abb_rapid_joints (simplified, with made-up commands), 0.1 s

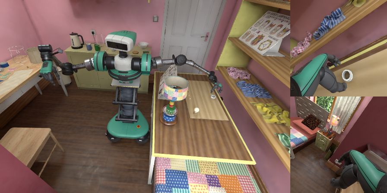R joints 38 72 21 108 88 -104 16, 416 -411 1149, 0 17 -99, 100 10 2, 39, tips 15 10 125, 15 83 126, 6 44 74, -10 40 66, -21 39 59. L joints 59 108 -107 43 120 -33 36, 40 921 858, 0 0 -100, 17 -99 0, 62, tips 15 -8 124, 24 -85 125, 7 -85 125, -10 -40 66, -21 -38 59. Torso joints 214. Base. Camera 1189 237 1705, -77 -2 -64, -6 100 3
T_ROB_R: MoveAbsJ [38.5,72.4,21.3,108.0,87.8,-104.4,15.9], v10, fine, tool0;
T_ROB_R: g_MoveTo 38.7;
T_ROB_R: Set_thumb [15.3,9.9,124.6];
T_ROB_R: Set_index [14.8,83.5,125.6];
T_ROB_R: Set_middle [6.4,43.8,74.3];
T_ROB_R: Set_ring [-9.8,39.8,66.1];
T_ROB_R: Set_little [-21.2,39.2,59.4];
T_ROB_L: MoveAbsJ [58.5,107.9,-106.7,42.7,120.4,-33.0,35.8], v10, fine, tool0;
T_ROB_L: g_MoveTo 62.1;
T_ROB_L: Set_thumb [14.8,-7.9,124.4];
T_ROB_L: Set_index [23.9,-84.9,125.3];
T_ROB_L: Set_middle [6.6,-85.0,125.3];
T_ROB_L: Set_ring [-9.9,-40.1,65.9];
T_ROB_L: Set_little [-21.4,-38.5,59.2];
Set_torso [214.0];
Set_base [0.0,0.0,0.0];

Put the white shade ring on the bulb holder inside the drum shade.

T_ROB_R: g_MoveTo 38.8;
T_ROB_R: Set_thumb [15.3,9.7,124.6];
T_ROB_R: Set_index [14.8,84.0,125.6];
T_ROB_R: Set_ring [-9.8,39.8,66.2];
T_ROB_R: Set_little [-20.7,39.1,59.0];
T_ROB_L: MoveAbsJ [59.8,106.6,-108.9,41.4,121.5,-32.5,35.3], v100, fine, tool0;
T_ROB_L: g_MoveTo 60.4;
T_ROB_L: Set_thumb [14.8,-9.9,124.4];
T_ROB_L: Set_index [23.9,-83.9,125.3];
T_ROB_L: Set_middle [6.6,-84.0,125.3];
T_ROB_L: Set_ring [-10.0,-40.2,65.2];
T_ROB_L: Set_little [-20.9,-38.6,58.4];
Set_base [0.2,0.0,0.0];
